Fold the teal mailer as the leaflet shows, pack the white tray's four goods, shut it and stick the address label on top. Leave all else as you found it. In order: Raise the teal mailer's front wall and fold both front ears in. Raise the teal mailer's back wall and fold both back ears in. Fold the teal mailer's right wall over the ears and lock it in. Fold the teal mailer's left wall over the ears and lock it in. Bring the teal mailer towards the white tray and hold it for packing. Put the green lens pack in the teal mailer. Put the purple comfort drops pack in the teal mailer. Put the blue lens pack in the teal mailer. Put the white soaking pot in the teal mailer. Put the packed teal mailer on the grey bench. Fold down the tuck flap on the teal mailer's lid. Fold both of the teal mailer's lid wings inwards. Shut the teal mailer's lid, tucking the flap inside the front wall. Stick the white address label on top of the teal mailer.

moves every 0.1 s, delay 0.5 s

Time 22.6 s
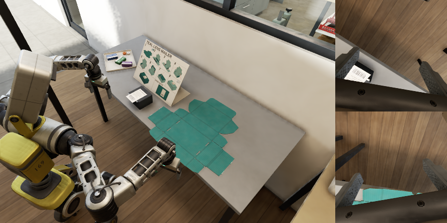C547 R501726359500600500408500539110e454666305 L410702464500600500408500539110e340663476

hold
R500498500 L500498500
R500491500e500491500 L500491500e500491500
R500483500e500482500 L500483500e500482500
R500477500e500477500 L500476500e500477500
R500473500e500477500 L500473500e501476499
R500474500e500478500 L500475500e501477499
R500478499e500479500 L500479499e500479500
R500479500e500479500 L500479500e500479500
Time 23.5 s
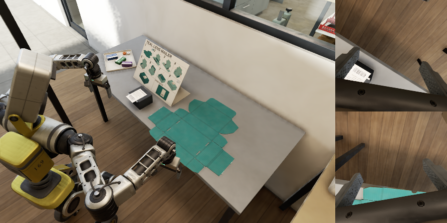C547 R501723359500600500408500539110e454665305 L410699464500600500408500539110e340661476

R500480500e500479500 L500479500e500479500
R500484500e500480500 L500483500e499481501
R500491500e500485500 L500492500e499487501
Le499495501
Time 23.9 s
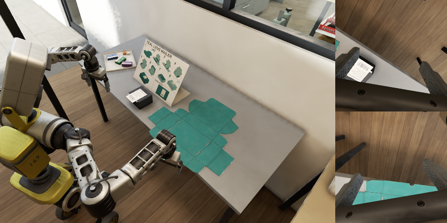C547 R501712359500600500408500539110e453655305 L410688463500600500408500539110e340651475

hold
hold
R500500500
hold
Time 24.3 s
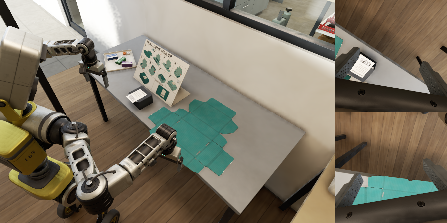C547 R501704359500600500408500540110e453646305 L410680463500600500408500539110e340642475

hold
L501500497498499499500
L502500494496497498500
L504501491493495496500e496500502
L505501487491493495500e494498502
L506500483488490494500e493499503
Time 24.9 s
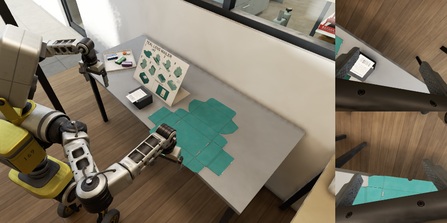C547 R501704359500600500408500539110e454644305 L410681464500600500408500539110e340641476

L508498479485488494500e491502504
L509496476481486494500e490502504
L510493474478483494500e487502505
L511488473475480494500e486501505
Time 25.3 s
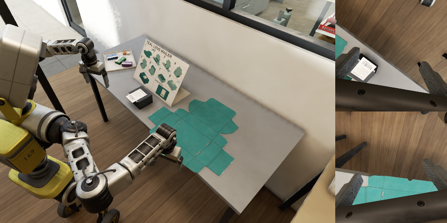C547 R501704359500600500408500539110e454644305 L411681460504600493406507534110e339641476

L512483472472477495500e485503506
L513477473468475497500e484504506
L514471477464473499500e483502505
L515466484461471502500e481502505
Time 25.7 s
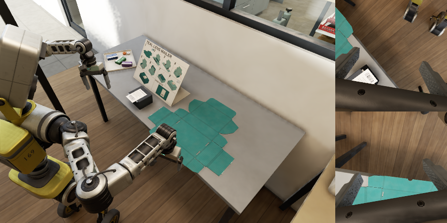C547 R501705359500600500408500539110e454644305 L415680451517594471403521512110e336642477

L516461491458469504500e480503505
L516458501454468507500e478505505
L516458512450468509500e479505504
L516460524448467511500e479504503
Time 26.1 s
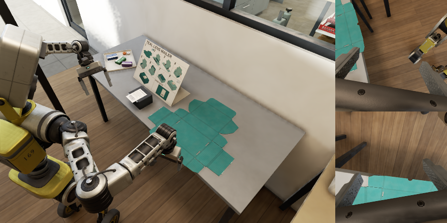C547 R501704359500600500408500539110e454644305 L420671440538573444408523467110e330642480

L514466537446467513500e477505503
L511474549443467514500e477505502
L506486559441467515500e476505501
L500499565440467515500
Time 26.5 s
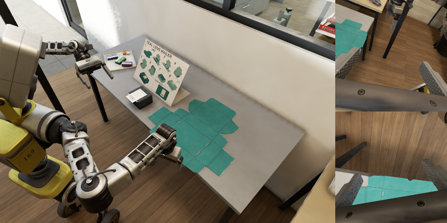C547 R501704359500600500408500539110e454644305 L427655438565535432434481427110e321643481

L493513568440466515500
L485528567440466515500
L477540563441466514500
L468551556443466514500
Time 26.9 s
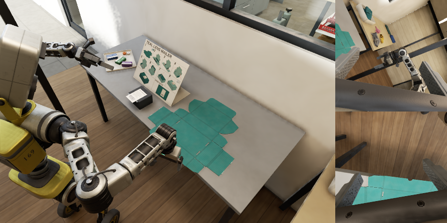C547 R501704359500600500408500539110e454644305 L432642455590502457478416450110e312645482

L460560545446465514500
L453565533449465514500
L448567520452465515500
L444564508455466516500e481501495
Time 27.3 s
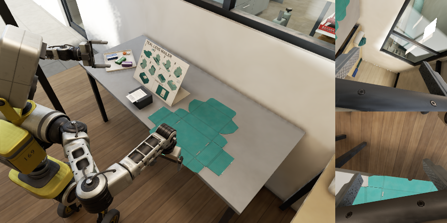C547 R501704359500600500408500539110e453644305 L427650483600505506503406533110e301646482

L441560497459467516500
L441553488464469517500
L442547480468471517500
L445538475471474517500
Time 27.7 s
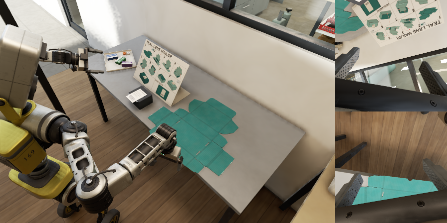C547 R501704359500600500408500539110e453644305 L409676501583542537483457589110e292650480

L449530473475477517500
L454523473479480516500
L460518474482483515500
L466512477485486513500
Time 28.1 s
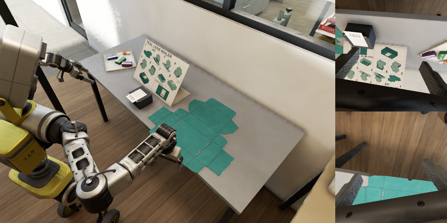C547 R501704359500600500408500539110e453644305 L384700498551579533444502583110e284652478

L472508480489488511500
L478505484492491509500
L485503489494494507500
L492501494496497504500
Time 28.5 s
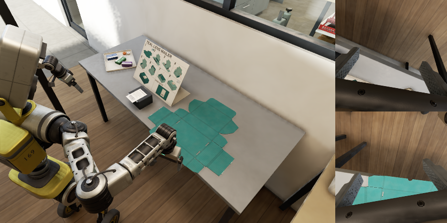C547 R501704359500600500408500539110e453644305 L362712486523596514418511557110e278653476

hold
hold
L500500500
hold
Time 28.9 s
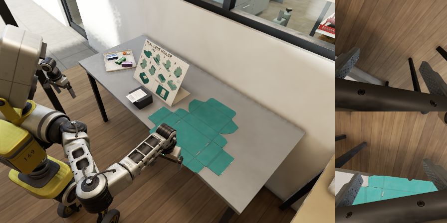C547 R501704359500600500408500539110e453644305 L351716477507600500409506541110e276654474

R499501502500500500460
R496506520500500500460
R492513541500500500461
R489517552
R488518553
R488518553
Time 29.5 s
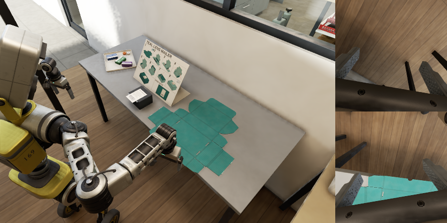C547 R501704359500600500408500539110e453644305 L350716476505600498408505539110e275654474

R487517553
R481514551
R474511548
R466507544501500501500
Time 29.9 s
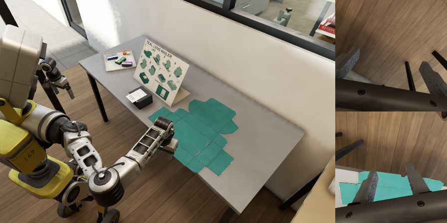C547 R498709373500600500408500539050e462646311 L350716476505600498408505539110e275654474

R461504540
R457502537501500502500
R455501535
R454500535501500502500e513520542
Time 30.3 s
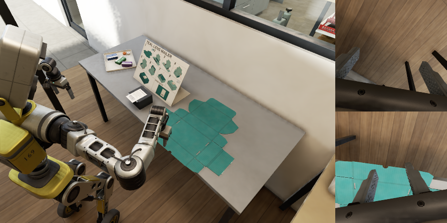C547 R491716396500600500408500539050e476653326 L350716476505600498408505539110e275654474

R454500534501500502500
R454500534501500502500
R454501534501500502500
R455500534
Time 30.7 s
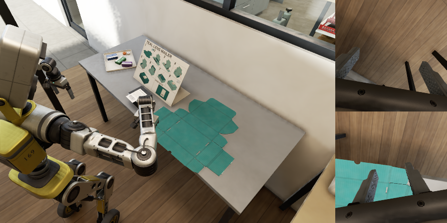C547 R475718413498600500408498539050e485662341 L350716476505600498408505539110e275654474

R457499532501500502500
R471499521
hold
hold
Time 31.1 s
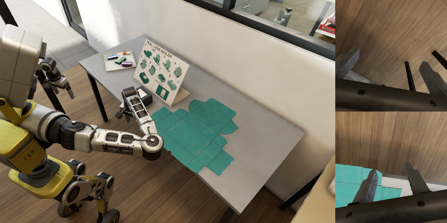C547 R455718427496600501408496539050e488671362 L350716476505600498408505539110e275654474

hold
hold
B503500505
R500500500 B508500514
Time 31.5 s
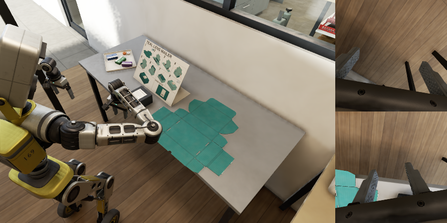C547 R438718440494600502408493539050e485678383 L350716476505600498408505539110e275654474

B515500526
R499501502 B521501537
B527501548
B531502556
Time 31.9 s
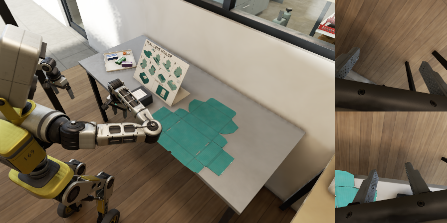C547 R438718440494600503408493539050e485678383 L350716476505600498408505539110e275654474

L499500500 B536502564
B539503570
B542503575
B543503578
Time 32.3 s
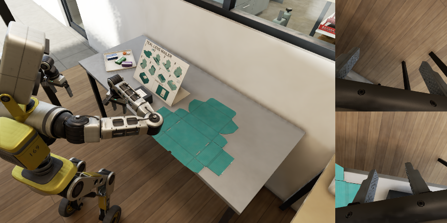C547 R435718450493600502406493533050e487678397 L345716480505600498406505533110e271654473

B544503580
B544503580
B544503578
B542503574
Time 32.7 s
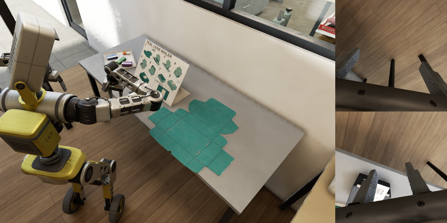C547 R424718478493600501401493515050e485678435 L330716490505600499401505515110e259654469

B539503569
B534502562
B530502554
L500500500 B525501545
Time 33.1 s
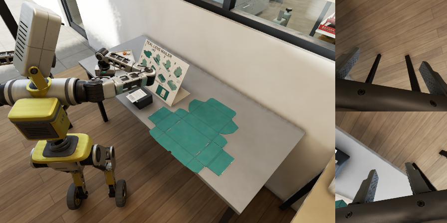C547 R404718509493600499401493491050e473678481 L310716499505600500401505491110e245654461

B520501536
B513500525
B507500513
R502500499 L502499500 B500500504
